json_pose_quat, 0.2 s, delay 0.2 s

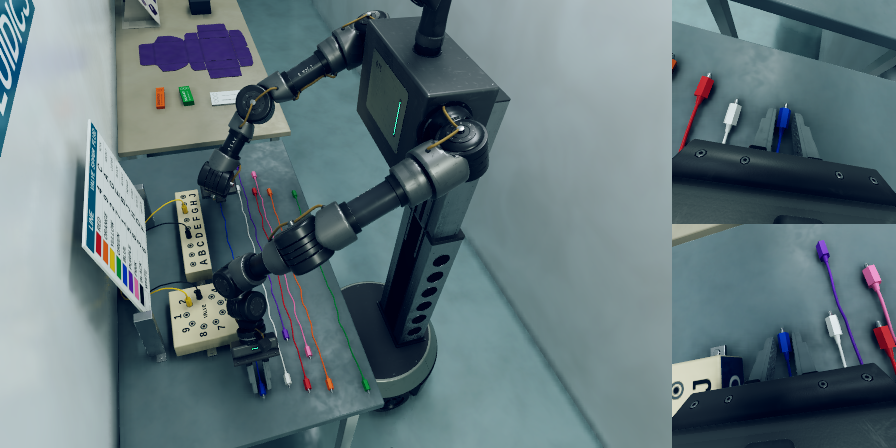R 544 -316 18, 0 -64 -76, -100 -1 0, 23. L 538 396 18, -1 64 -76, 100 2 0, 23. Base. Camera 596 909 1155, -26 -63 -73, -95 30 8
{"right": {"position": [0.544, -0.316, 0.018], "rotation": [0.242, 0.668, -0.661, 0.243], "gripper": 0.023}, "left": {"position": [0.538, 0.396, 0.018], "rotation": [0.245, -0.659, -0.669, -0.240], "gripper": 0.023}, "base": [0.000, 0.000, 0.000]}

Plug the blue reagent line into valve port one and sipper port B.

{"right": {"position": [0.543, -0.317, 0.016], "rotation": [0.241, 0.668, -0.661, 0.244], "gripper": 0.000}, "left": {"position": [0.537, 0.396, 0.016], "gripper": 0.000}}
